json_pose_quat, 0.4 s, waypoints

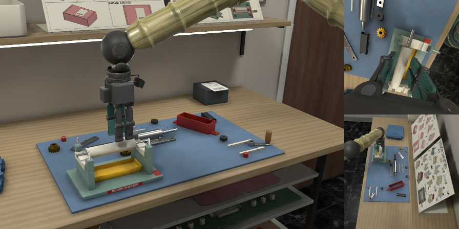R 694 -671 134, 0 1 -100, -32 95 1, 38. Base. Camera 748 291 562, -19 -91 -37, -98 19 3
{"arm": {"position": [0.694, -0.671, 0.134], "rotation": [0.000, -0.164, 0.986, 0.004], "gripper": 0.038}, "base": [0.000, 0.000, 0.000]}

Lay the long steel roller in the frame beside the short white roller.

{"arm": {"position": [0.665, -0.743, 0.157], "rotation": [-0.003, -0.163, 0.986, 0.021], "gripper": 0.047}}
